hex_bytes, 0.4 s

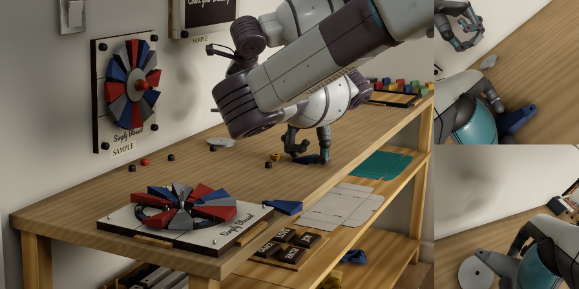R 57 436 1933, -1 100 -3, -3 3 100, 18, tips 25 31 133, 26 84 136, 9 56 78. L 240 528 1773, -5 100 2, 79 6 -61, 28, tips 24 -25 133, 25 -92 135, 9 -55 92. Base. Camera 531, 1 27 96, 100 -2 0

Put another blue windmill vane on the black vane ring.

800800800800800800F7C800800800800800800800800800800800800800800800D4D8027C37FA811851802800800800800800800
